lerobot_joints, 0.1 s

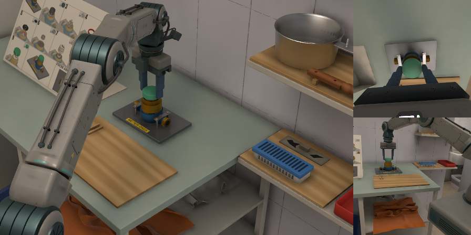R joints -12 56 2 49 -2 75 28, 727 149 907, -1 -1 -100, -25 -97 1, 53. Torso joints 457. Base. Camera -466 -603 1786, 72 40 -57, 50 -87 2
{"j1.pos": -11.8, "j2.pos": 56.3, "j3.pos": 2.1, "j4.pos": 49.0, "j5.pos": -2.0, "j6.pos": 75.2, "j7.pos": 27.9, "grip.pos": 48, "t1.pos": 456.9, "forward.pos": 0.0, "left.pos": 0.0, "turn_left.pos": 0.0}

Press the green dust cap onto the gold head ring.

{"j1.pos": -11.8, "j2.pos": 56.4, "j3.pos": 2.1, "j4.pos": 49.0, "j5.pos": -2.0, "j6.pos": 75.1, "j7.pos": 27.9, "grip.pos": 38, "t1.pos": 456.9, "forward.pos": 0.2, "left.pos": 0.0, "turn_left.pos": 0.0}
